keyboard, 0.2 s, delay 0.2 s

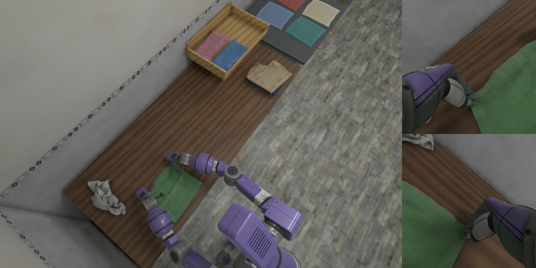R -159 1554 484, 0 100 0, -85 0 52, 0, tips 15 37 126, 21 52 126, 4 52 126, -13 47 122. L -312 1552 267, 0 100 0, 72 0 -69, 0, tips 15 -36 126, 21 -51 126, 2 -49 125, -13 -48 121. Base. Camera 1583, 2 91 41, 100 -2 0

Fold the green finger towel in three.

R> d4 r12 s3 i1 j1 x1 L> d5 r11 s3 i1 j1
